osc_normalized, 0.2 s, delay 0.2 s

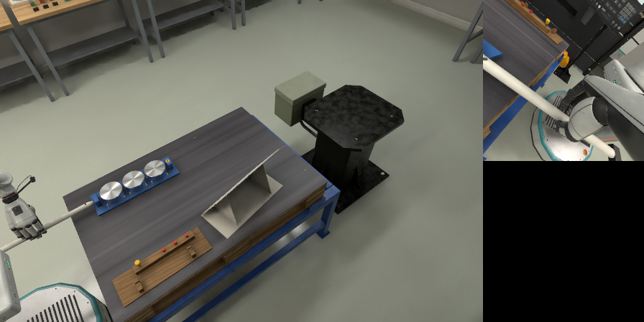R 311 290 196, -2 -1 -100, 1 -100 1, 20, tips 22 46 176, 30 87 178, 5 87 178, -18 86 172, -39 84 155. Base. Camera 724 -932 1543, 35 55 -76, 81 -58 -5

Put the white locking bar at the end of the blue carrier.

[0.089, -0.001, -0.003, 0.000, 0.000, 0.000, 0.93, 0.000, 0.000, 0.000, 0.000, 0.000, 0.000, 0.000, 0.000, 0.000, 0.000, 0.000, 0.000, 0.000, 0.000, 0.000, 0.000, 0.000, 0.000]
